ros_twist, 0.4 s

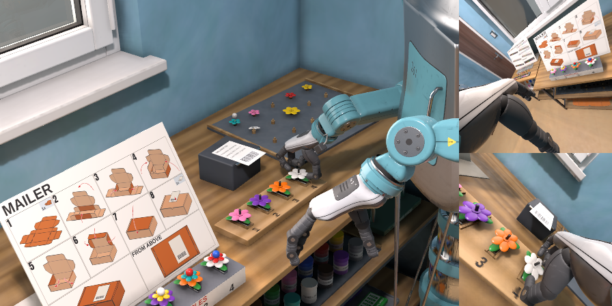R 320 -261 34, 0 0 -100, 68 -74 0, 30, tips 16 16 107, 16 78 108, 7 44 71. L 408 387 294, 0 1 -100, -99 12 0, 96, tips 15 12 123, 21 -106 124, 4 -106 125. Base. Camera 654 1257 971, -9 -87 -49, -99 13 -4

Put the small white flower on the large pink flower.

right_twist: {linear: {x: 0.000, y: 0.000, z: 0.032}, angular: {x: 0.00, y: 0.00, z: 0.00}}
right_gripper: {position: 0.030}
right_thumb: {thumb_x: 0.000, thumb_y: 0.000, thumb_z: 0.000}
right_index: {index_x: 0.000, index_y: 0.000, index_z: 0.000}
right_middle: {middle_x: 0.000, middle_y: 0.000, middle_z: 0.000}
left_twist: {linear: {x: 0.000, y: 0.000, z: 0.000}, angular: {x: 0.00, y: 0.00, z: 0.00}}
left_gripper: {position: 0.096}
left_thumb: {thumb_x: 0.000, thumb_y: 0.000, thumb_z: 0.000}
left_index: {index_x: 0.000, index_y: 0.000, index_z: 0.000}
left_middle: {middle_x: 0.000, middle_y: 0.000, middle_z: 0.000}
cmd_vel: {linear: {x: 0.000, y: 0.000}, angular: {z: 0.000}}
